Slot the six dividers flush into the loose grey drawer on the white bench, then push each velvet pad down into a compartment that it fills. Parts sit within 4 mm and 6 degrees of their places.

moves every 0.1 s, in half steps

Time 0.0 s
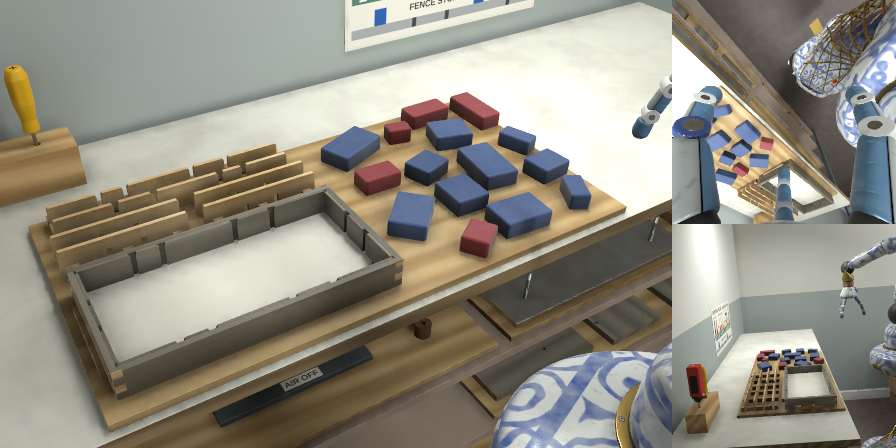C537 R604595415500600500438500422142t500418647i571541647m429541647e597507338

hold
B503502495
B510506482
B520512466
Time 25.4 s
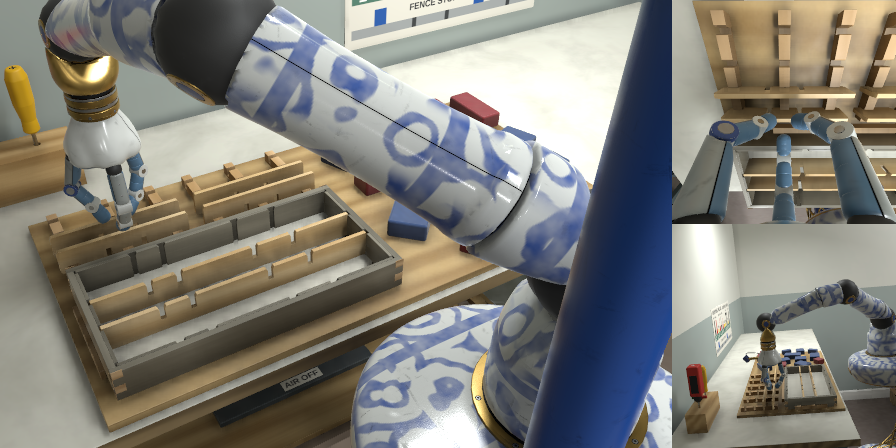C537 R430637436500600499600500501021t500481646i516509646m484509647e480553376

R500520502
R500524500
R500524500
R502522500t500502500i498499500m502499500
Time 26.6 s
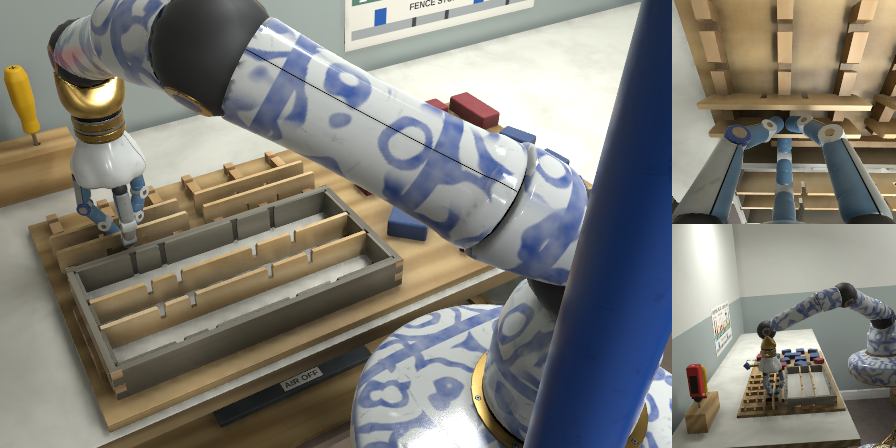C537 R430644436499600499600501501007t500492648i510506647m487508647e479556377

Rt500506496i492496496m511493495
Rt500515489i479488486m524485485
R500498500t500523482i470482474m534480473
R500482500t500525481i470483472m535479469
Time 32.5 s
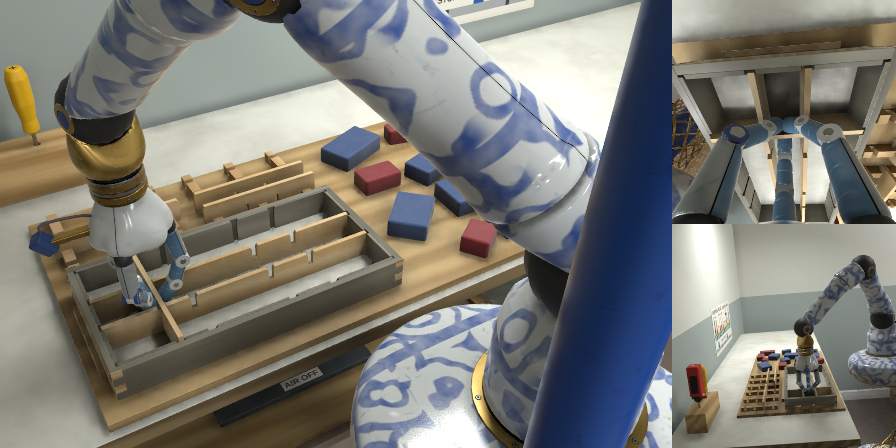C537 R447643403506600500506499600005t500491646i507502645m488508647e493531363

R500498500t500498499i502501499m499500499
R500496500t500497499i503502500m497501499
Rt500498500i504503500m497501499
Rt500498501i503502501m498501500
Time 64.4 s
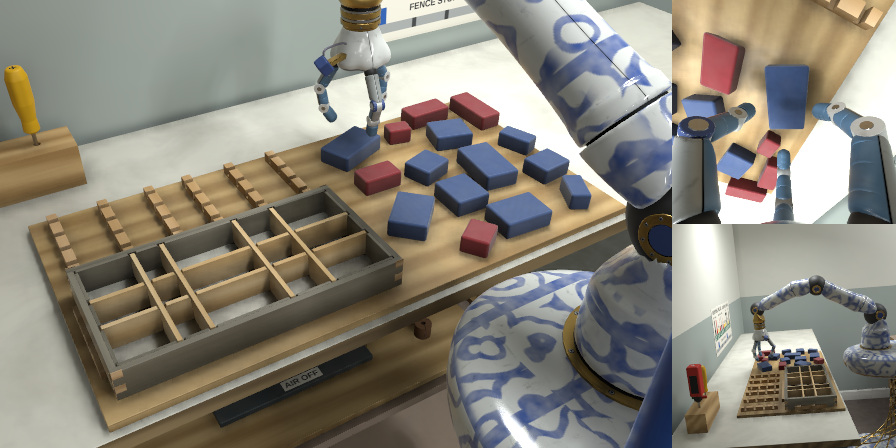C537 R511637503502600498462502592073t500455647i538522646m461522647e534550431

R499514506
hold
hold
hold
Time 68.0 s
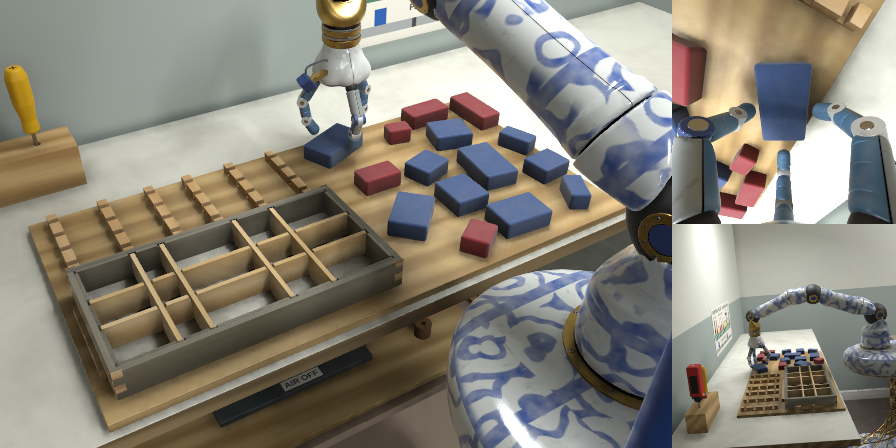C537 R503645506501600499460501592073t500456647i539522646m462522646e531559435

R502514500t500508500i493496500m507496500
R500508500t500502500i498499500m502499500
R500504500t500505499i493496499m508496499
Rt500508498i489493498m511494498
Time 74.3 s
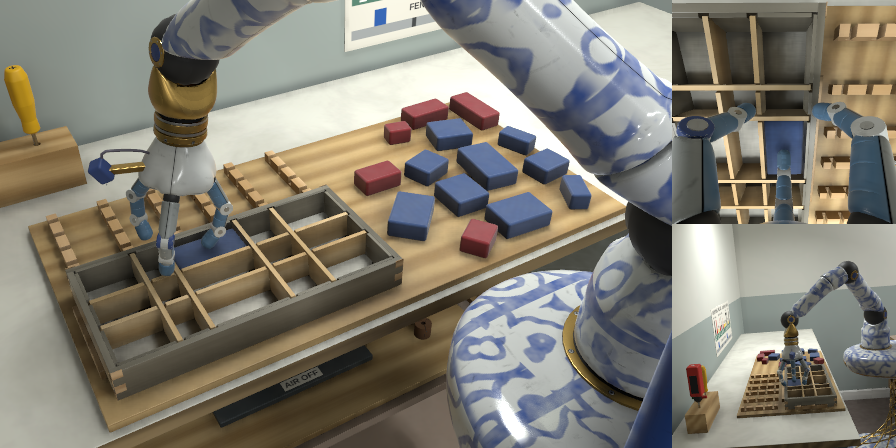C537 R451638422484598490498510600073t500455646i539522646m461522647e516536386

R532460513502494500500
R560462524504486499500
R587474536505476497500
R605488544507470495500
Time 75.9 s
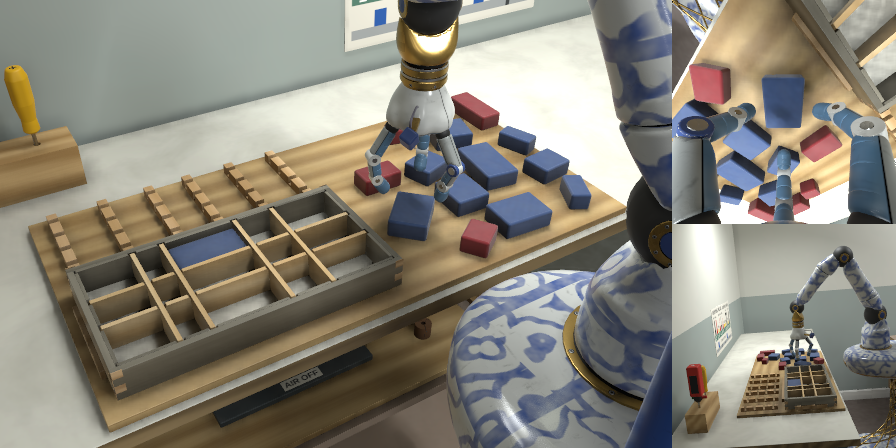C537 R529637456500600500429500570074t500455646i539522646m461523647e548518401

R506516501
hold
hold
hold
R500506502
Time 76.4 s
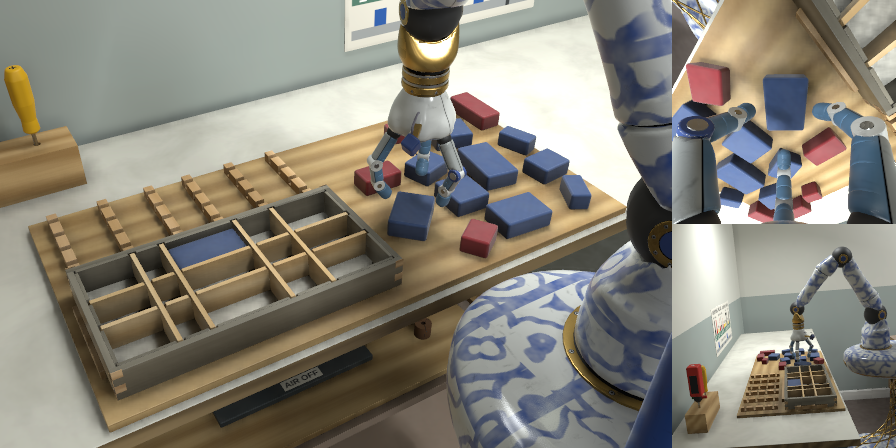C537 R530639456500600500429500570074t500455646i539522646m461523647e547519402

R500514502
R498522500
R498526500
R500524500
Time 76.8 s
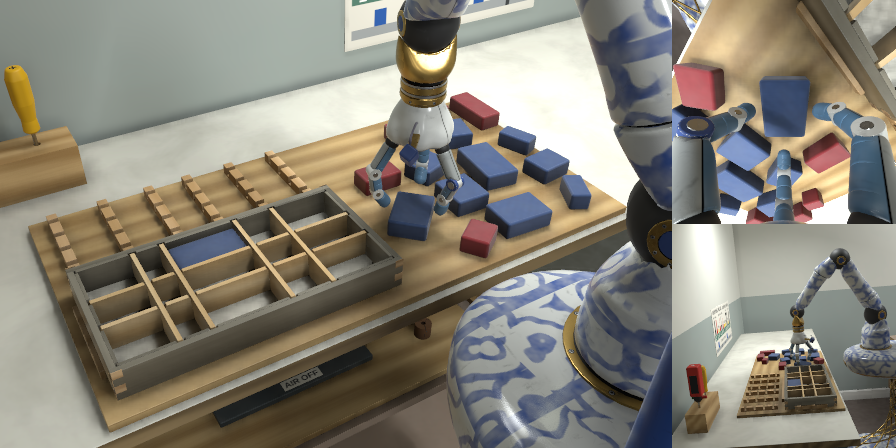C537 R529643456501600500429500570074t500455646i539522646m461523647e545521405

R502520500t500503500i498499500m503498499
R500514500t500508500i493496500m507496499
R500510500t500502500i498499500m502499500
Rt500505499i493496499m507496499
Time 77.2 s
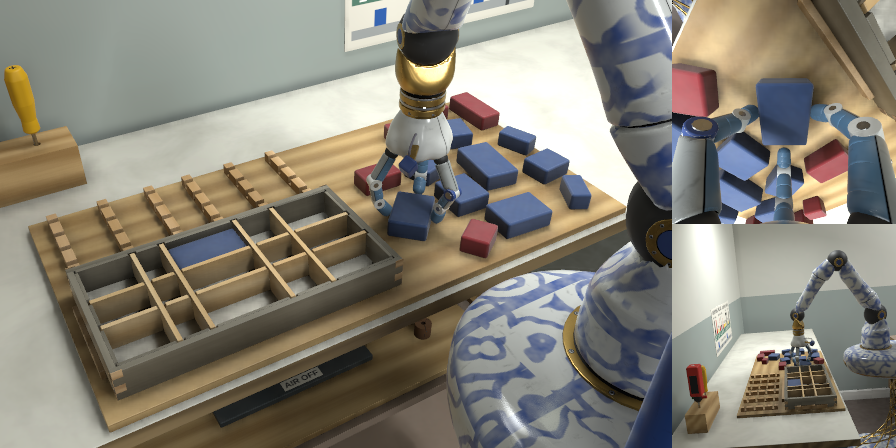C537 R529647456501600500429500570065t500460647i536521646m465520646e544522407

Rt500508498i489493497m511494497
Rt500511497i486491496m514492496
Rt500510498
Rt500512498i487489497m508495499
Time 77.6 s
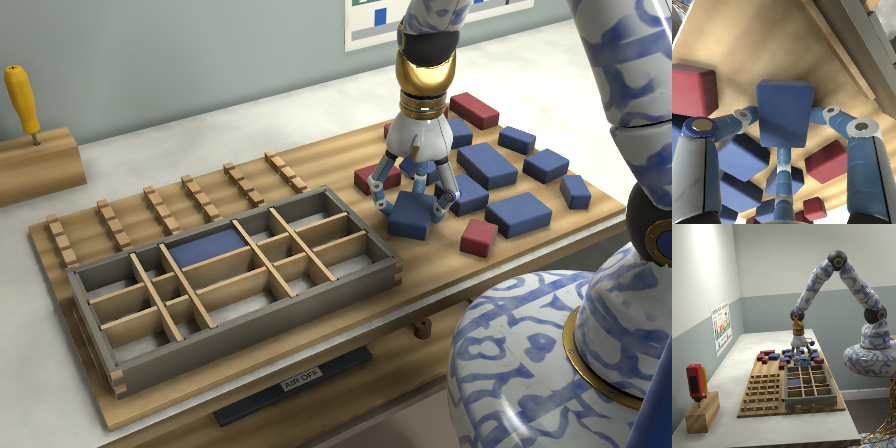C537 R529647456500600500429500570056t500462646i532521646m473516644e544522407

hold
R500498500m507496498
R500486500
R500470500t500512497i488488496
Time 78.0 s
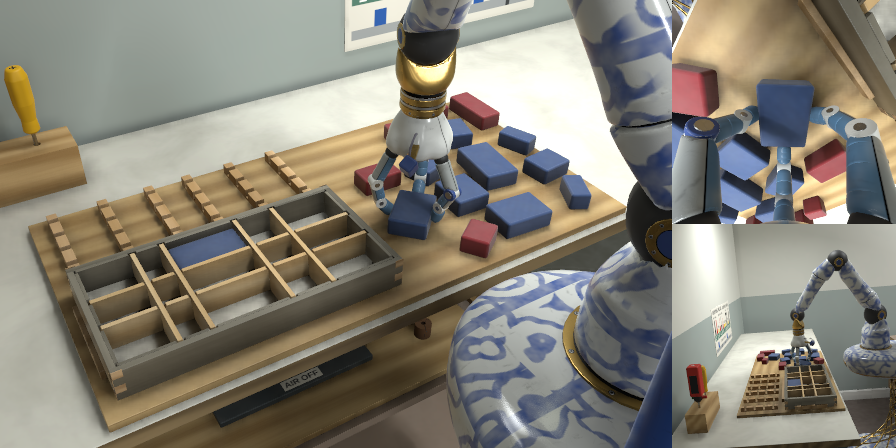C537 R529647456500600500429500570055t500462646i532521646m473516645e544522406

R498452498
R495440493
R482440470500514500500
R466450446500532500500i488487496
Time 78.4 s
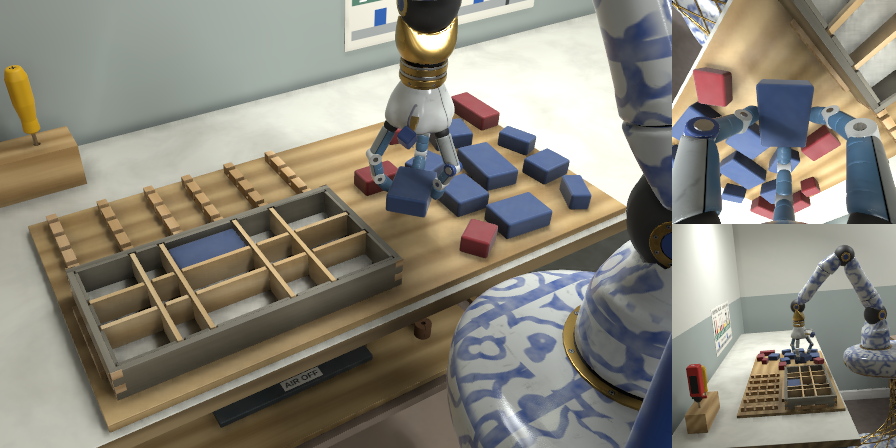C537 R528634453500600500432500573055t500462646i532520646m473516645e549516398

R453470429500546500500e502480439
R450486423500556500500
R451498421500562500500
R452504423498562502500
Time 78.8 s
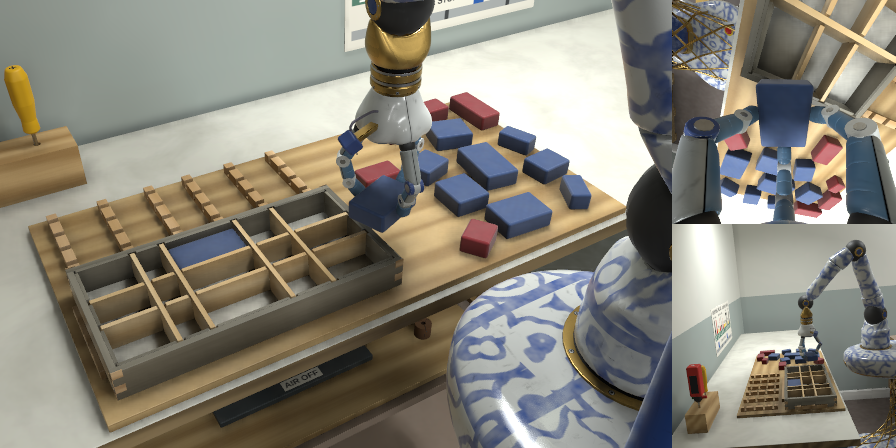C537 R518630437500600501466499594055t500462646i532520647m474516645e549513386

R458508434498556502500i489486495m506495498
R468514449500546500500
R480518467500526500500
R489518484
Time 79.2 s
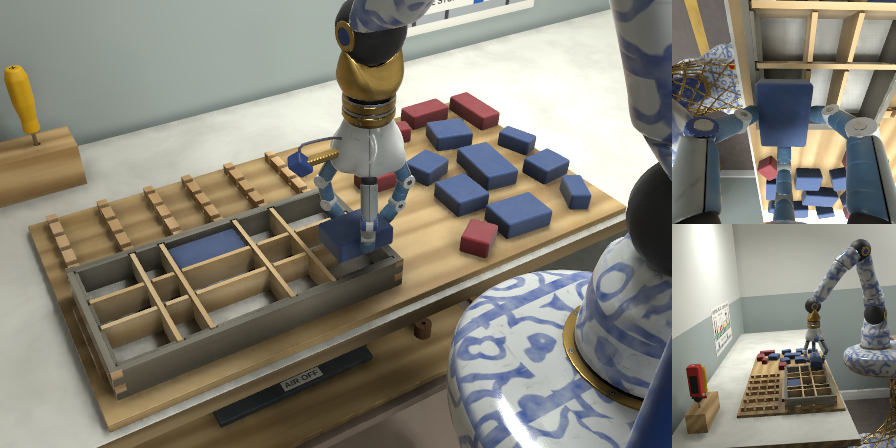C537 R511633425501600501499499600055t500462646i533519646m474515645e547513381

R497510493
R500502498
hold
hold
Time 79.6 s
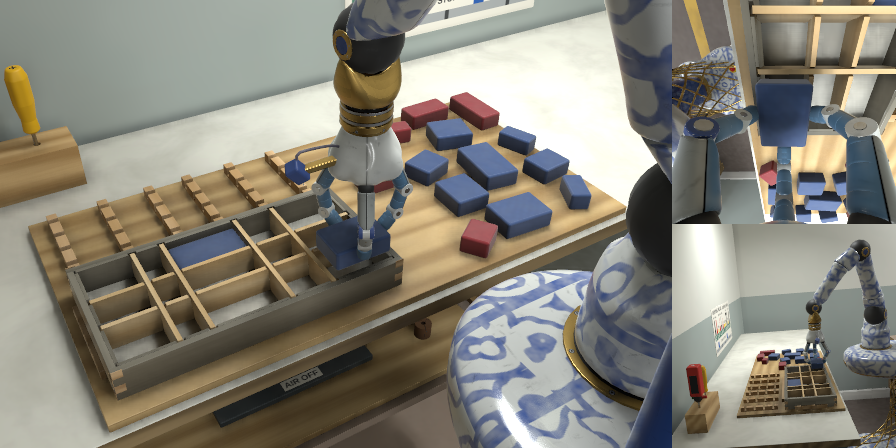C537 R510635424500600501499499600055t500462646i533519646m474515645e546513381

R498504502498500500500
R496510501496500499500
R498512502
R500512502t500509498i491491497m504497499
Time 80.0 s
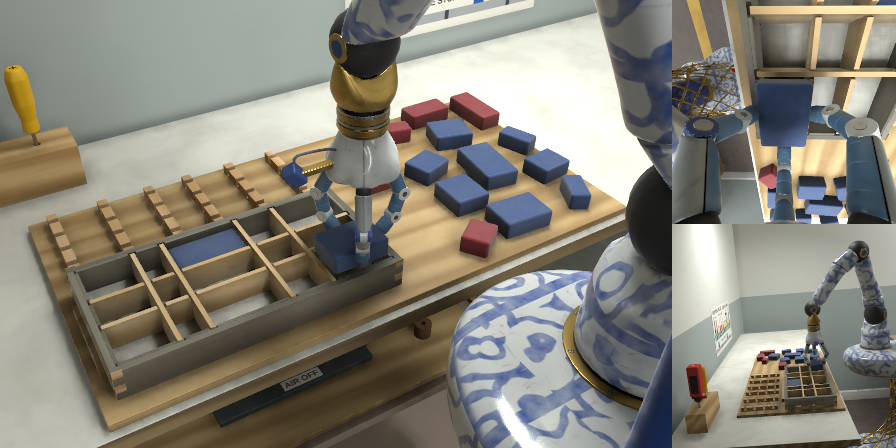C537 R509636424501600499499501600055t500462646i533519646m474515645e544514382

R502512500t500503499i497496499m501499499
R500510500t500499500i501500500m499500500
R500508500t500499500i501501500m499501500
R500508500t500499500i501501500m498501500
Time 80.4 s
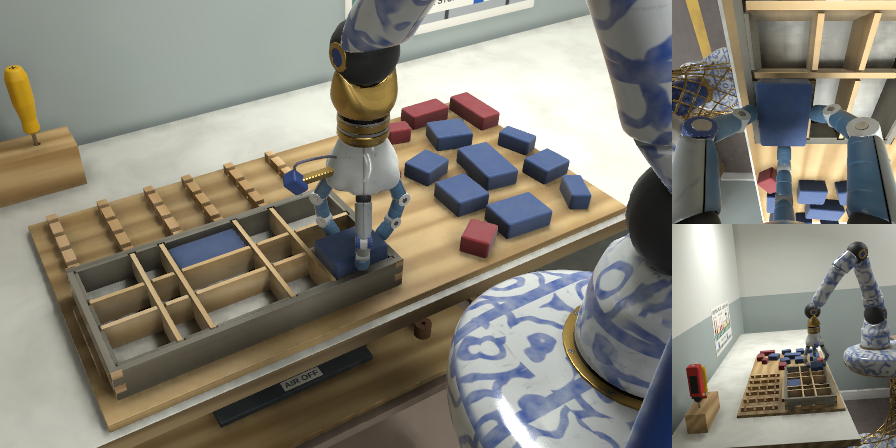C537 R510639424501600499499501600059t500459647i534520647m473516645e542515383

Rt500498500i502501500m498501500
Rt500495500i505502500m493504501
Rt500495500m491505501
Rt500498500i503501500m492505501
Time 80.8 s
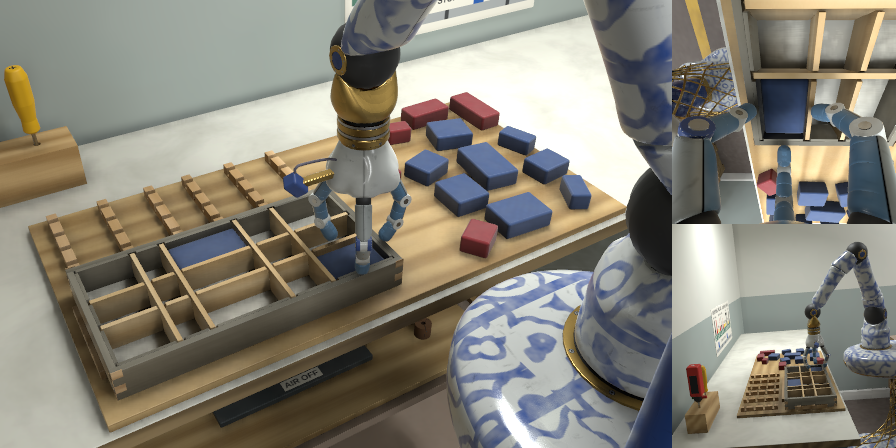C537 R510639424501600499499501600068t500455647i538522647m467519646e541516383

Rm494503501
R495496497500500502500
R489492494497500505500
R480492488496500509500
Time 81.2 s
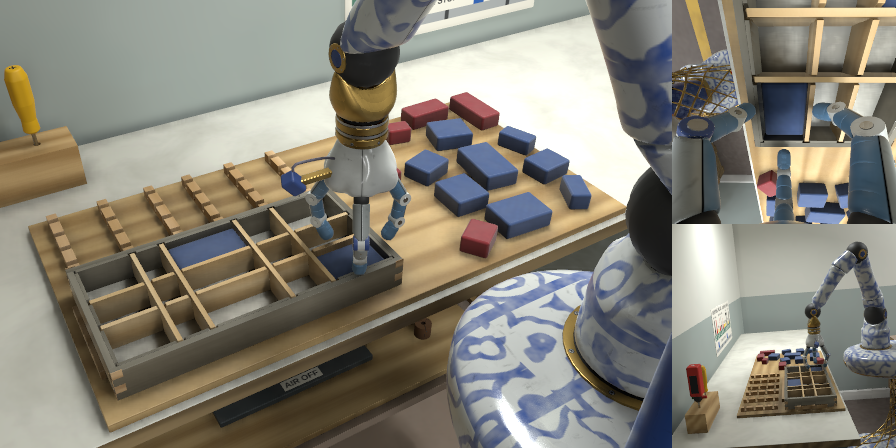C537 R508639424499600498499502600073t500455647i539522646m462522647e542515383

R473492482494500511500
R469494480493500513500
R467496481493500515500
R469500482493500515500
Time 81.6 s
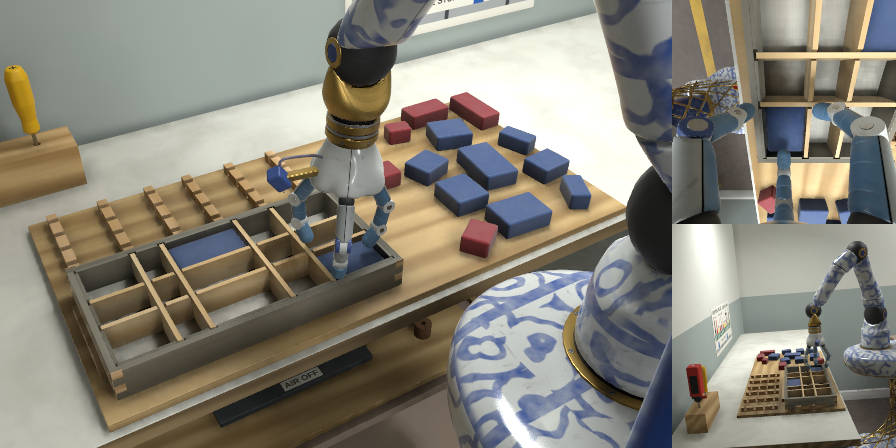C537 R502637419490599493499507600073t500455647i539522646m462522647e544515384

R473506484493500513500
R485512491496500507500
R495516495
R500512498500500502500
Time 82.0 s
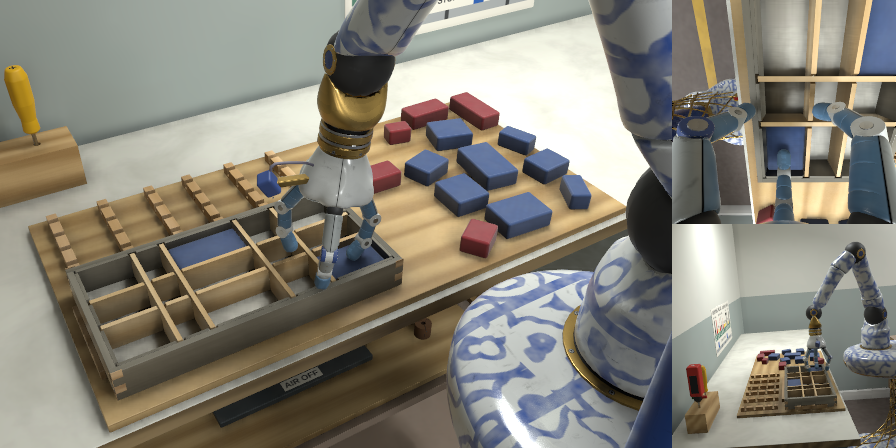C537 R498639417484598490498509600073t500455647i539522646m462522647e543515386

hold
hold
Rm498501501
R498500500
R500486500m498502501
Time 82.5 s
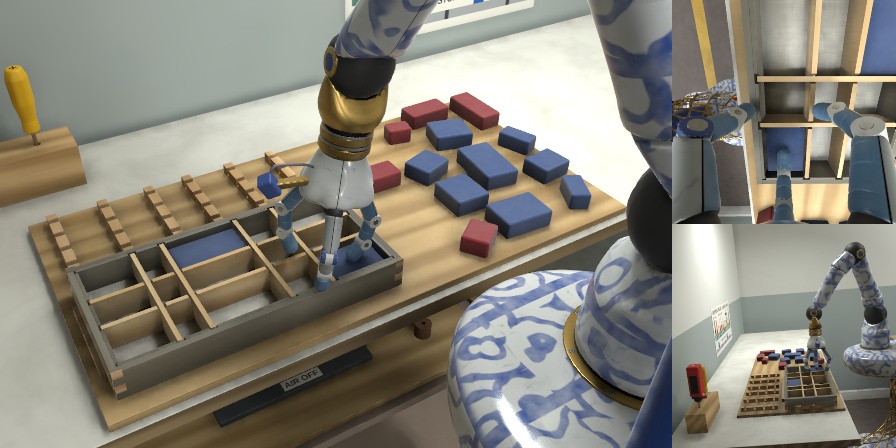C537 R498640417484598491498509600073t500455647i539522646m462522646e543515386

R504472503m498502501
R521464518498510500500m500501500
R539462538497522495500m500499500
R562474559495540493500
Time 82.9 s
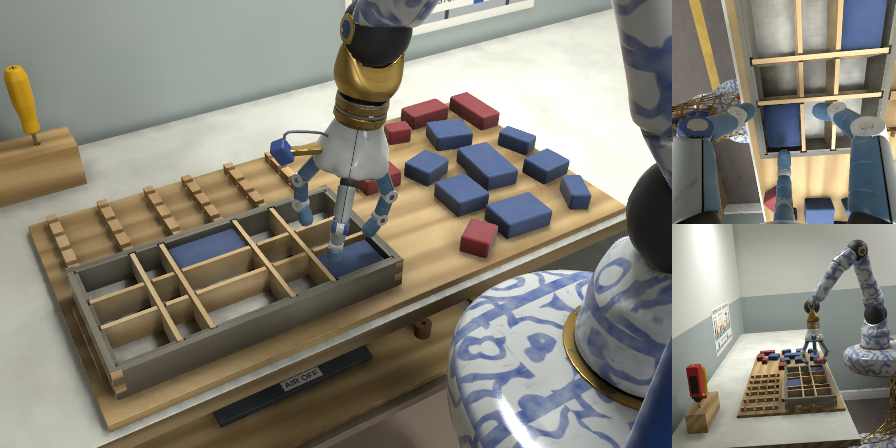C537 R504632423484598491510511599074t500455647i539522646m461523647e549513385

R575488572494554491500
R584496578495562487500e497504516
R586498581496564487500e488508518
R586500581498566487500
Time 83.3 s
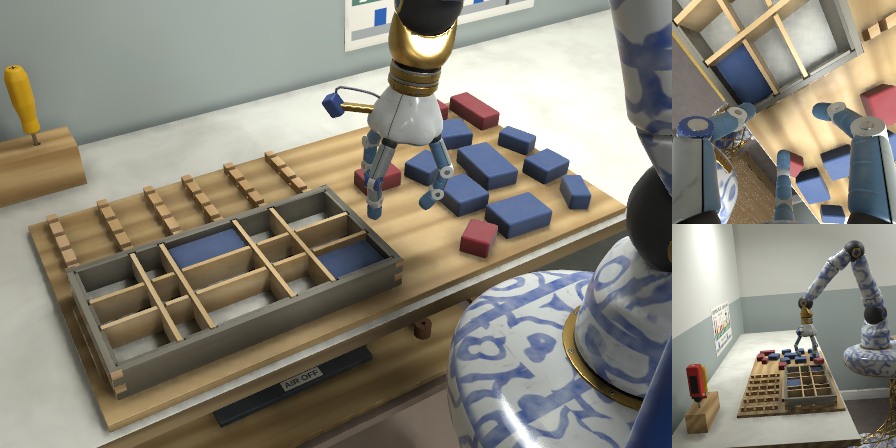C537 R519631438488599493550513586074t500455647i539522646m461522647e549513389

R587500583498566487500
R587500583498566489500
R586500581500566490500
R586500581500564488500
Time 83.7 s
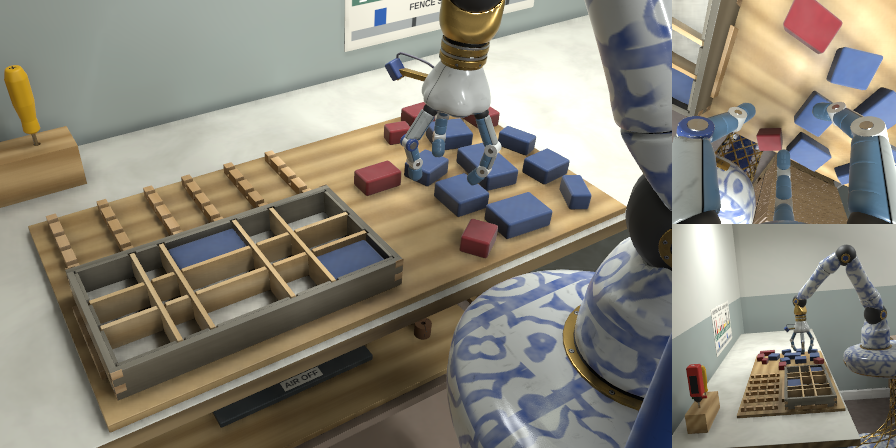C537 R540631459493600496589508545074t500455647i539522646m461522647e546517397

R586502581502564490500
R582506578504564491500
R579512573504562491500
R563522560504550493500e481544555
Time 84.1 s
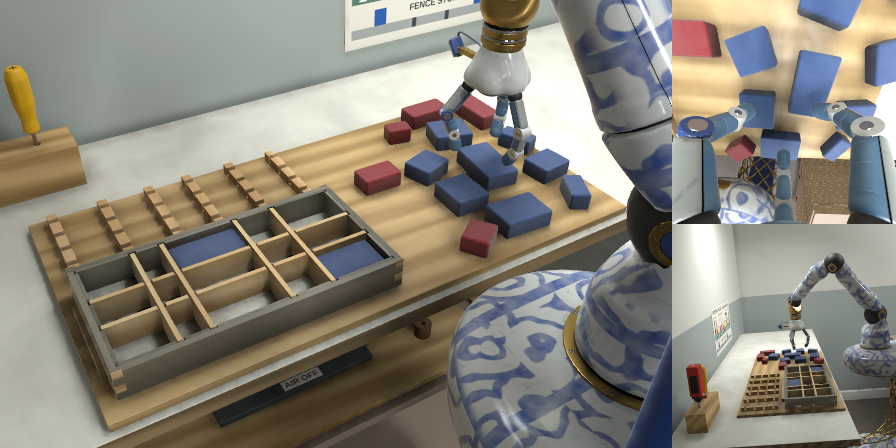C537 R556632474498600498600502504074t500455647i539522646m461522647e541525410

R546528546503536496500e486540548
R527530526502518498500
R512526511
R504514503502500498500
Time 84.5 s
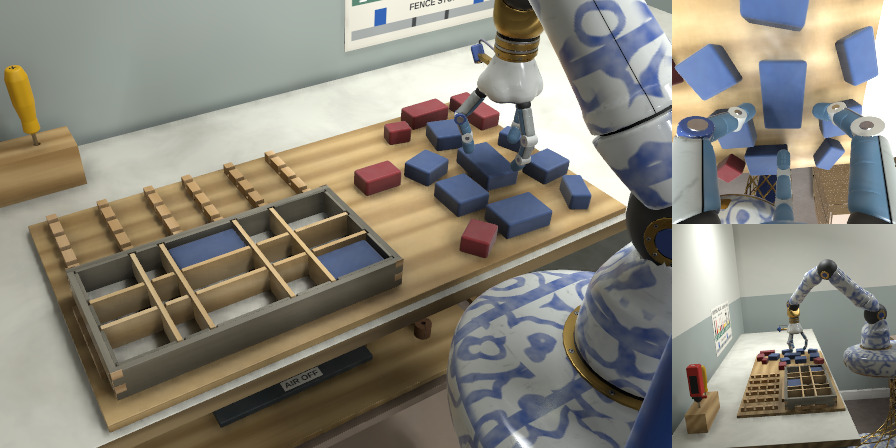C537 R563639481500600499599500487074t500455647i539522646m461522647e540531418

R500504500
hold
hold
R496506501500500502500
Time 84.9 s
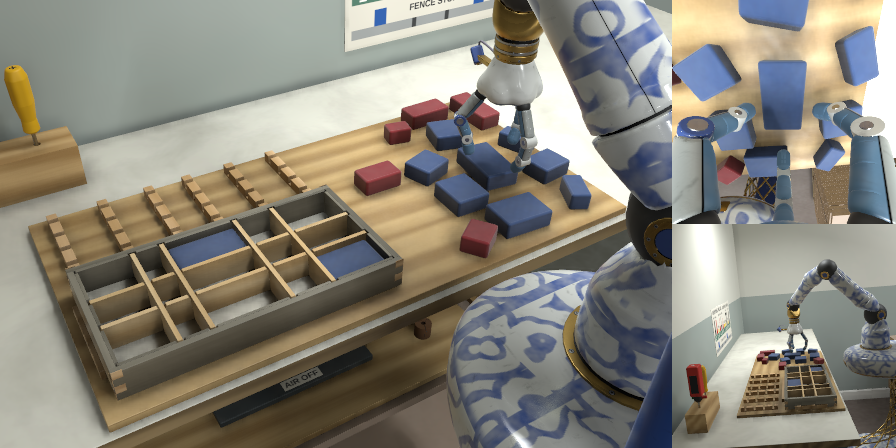C537 R563639481500600500599500487074t500455647i539522646m461522647e539531418

R496514501
R498522502
R498526500
R500524498
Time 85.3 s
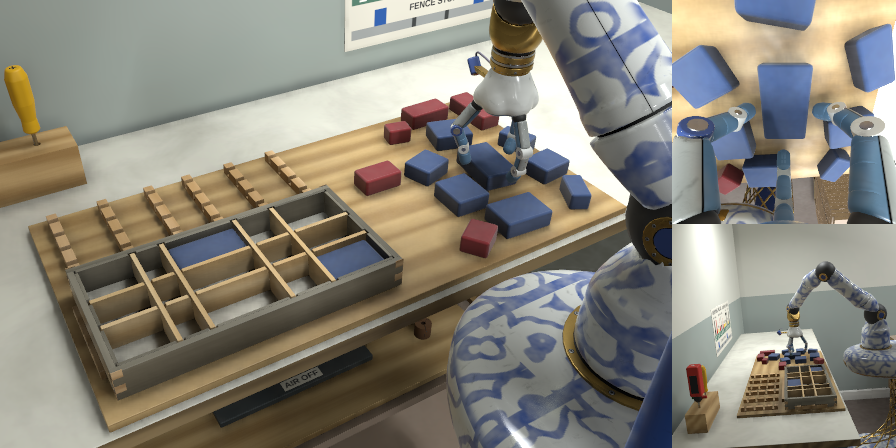C537 R562644481499600499599500487074t500455647i539522646m461522647e539534420

R500520498t500503500i498499500m503499500
R500514500t500508500i493496500m508496500
R500510500t500502500i498499500m503499500
Rt500506499i492496499m508496498
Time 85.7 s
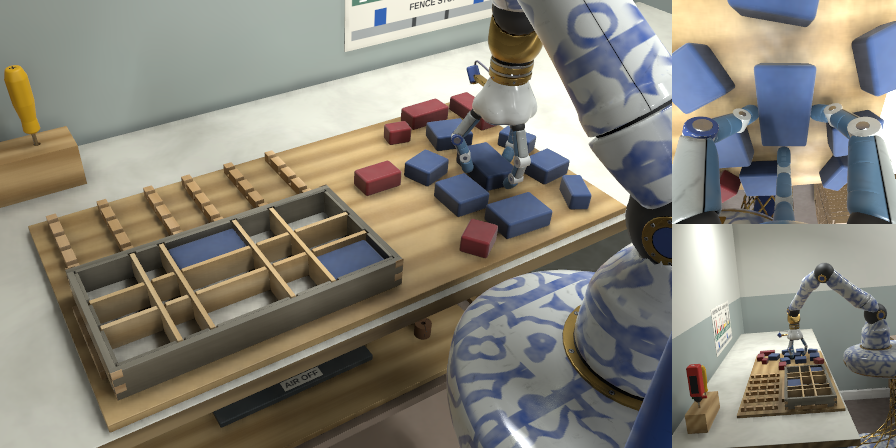C537 R562647481499600500599500487065t500460647i536521647m465520647e539535422

Rt500509498i488493497m511493497
Rt500512497i485491496m514492496
hold
Rt500513497i487488496m509495497
hold
R500498500
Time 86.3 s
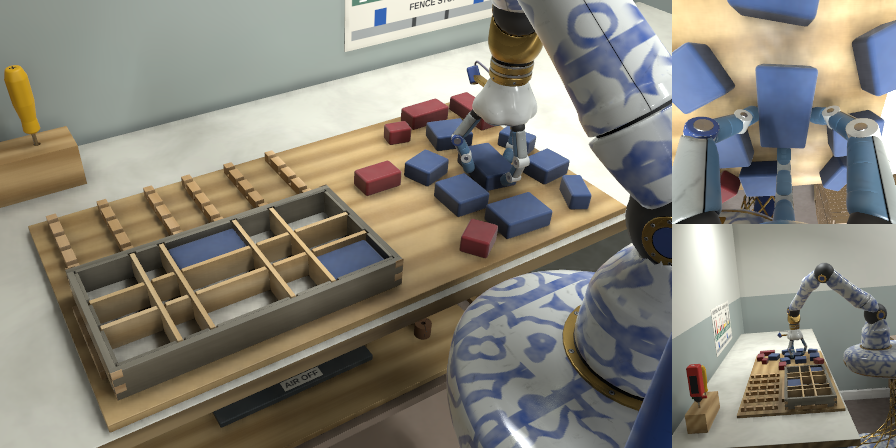C537 R562647481499600500599501487056t500462646i532521646m473516645e539535422

R500484500
R500466500
R496446497i488487496m508495498
R487434491
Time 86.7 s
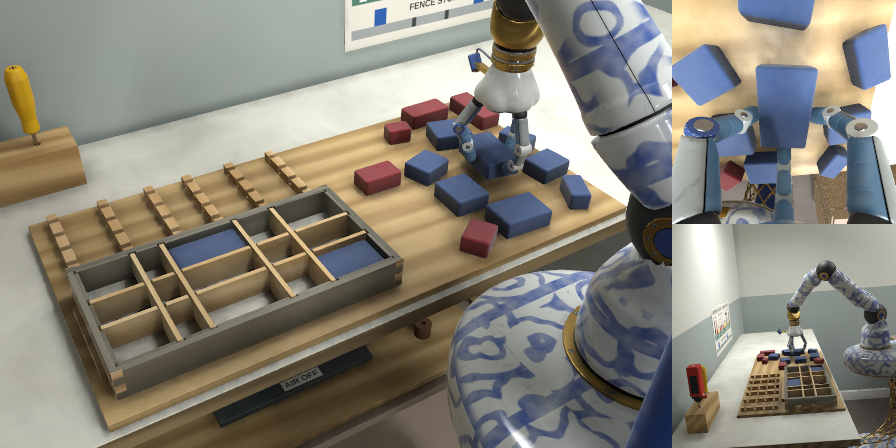C537 R562640481499600500599501487055t500462646i532521646m473516645e540532418

R462440468500492500500
R436454444498480500500
R419474429498464500500
R411492425500452500500i488486496
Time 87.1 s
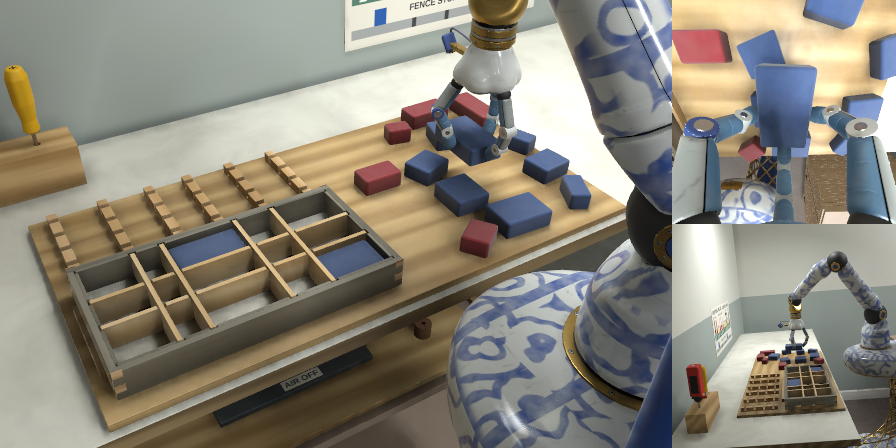C537 R550630470499600500600501502055t500462646i532520646m473516645e540522403

R409498423500446500500e499474434
R409498423498444500500
R409500423498442500500
R411500423498442500500
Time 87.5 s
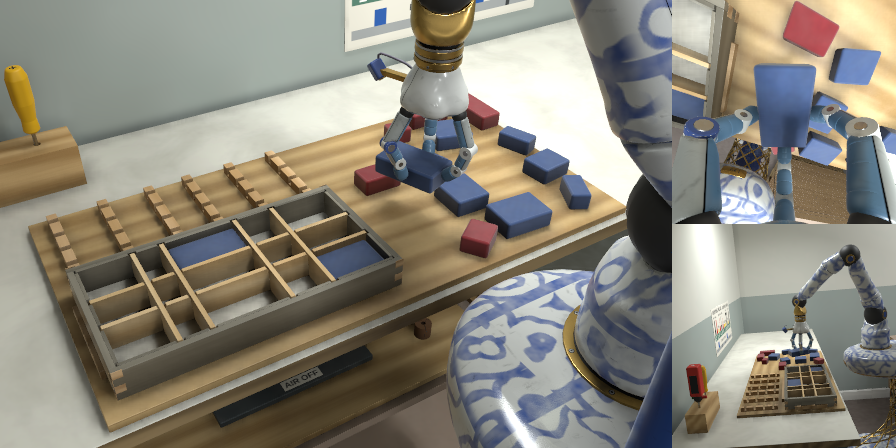C537 R530630452500600500590500544055t500462646i533519646m474516645e541517390

R411500423498442502500
R409500423500442502500
R409500423500444502500
R411500423498444502500
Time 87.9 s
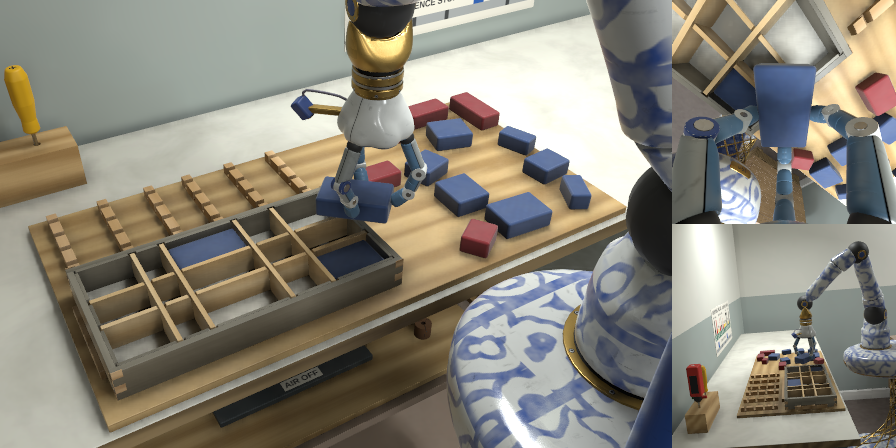C537 R511630435500600500562500578055t500462646i533519646m474516645e542515381

R411500423498442500500
R411500423500442502500
R413500423500444502500t500512497i487486495m506495498e479510473
R418502430498448502500e475514474
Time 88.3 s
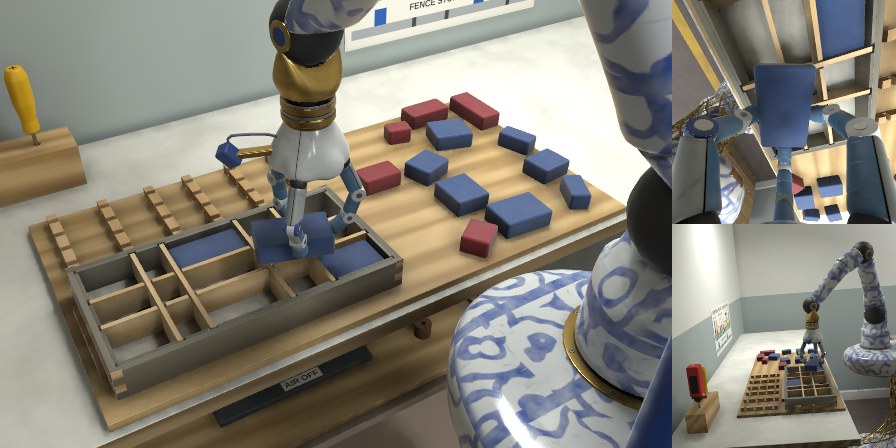C537 R492630417500600500523500597055t500462646i533519646m474516645e538516375

R430508441498458502500
R448514455500472502500
R467518471500486502500
R483518484
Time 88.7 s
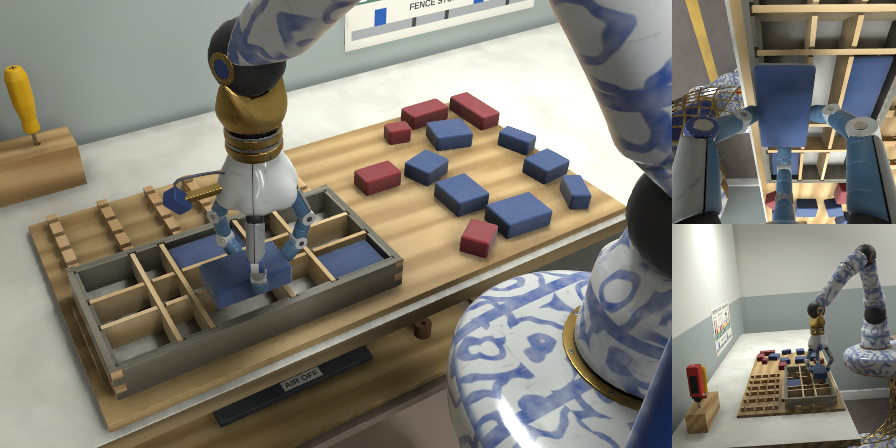C537 R480633406500600500499500600056t500462646i533519646m474516645e533520372

R493512496m505495498
hold
hold
R502498500
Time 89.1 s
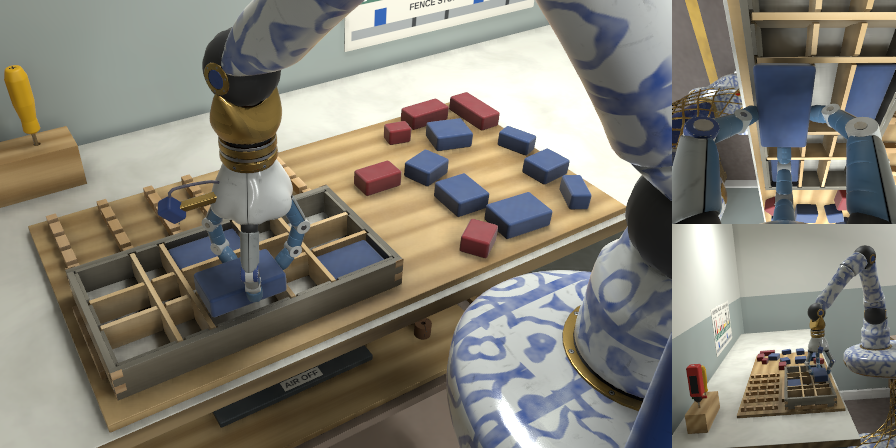C537 R479635406500600500499500600056t500462646i533519646m474516645e531521372

hold
hold
R500504502500496502500
R502510502498494502500m504495498
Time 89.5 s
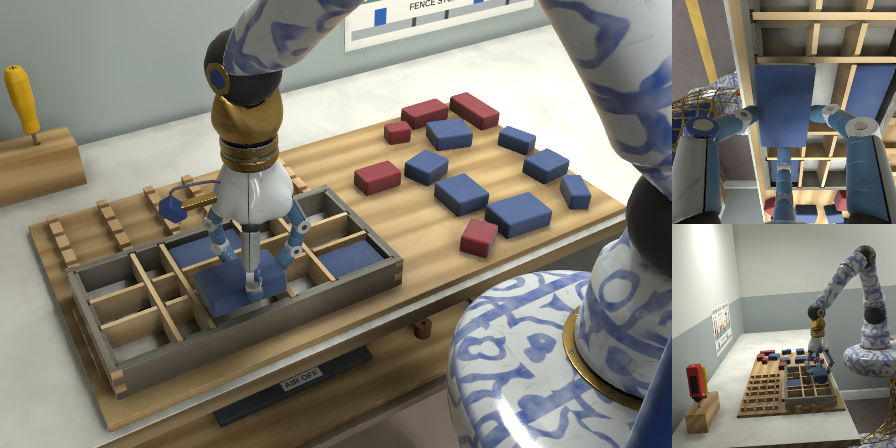C537 R479635406499600499498501600056t500462646i533519646m474515645e532521372

R502512502
R500512502t500509498i490491497m503497499
R500510500t500503500i497496500m501499500
R500508500t500499500i501500500m500501500
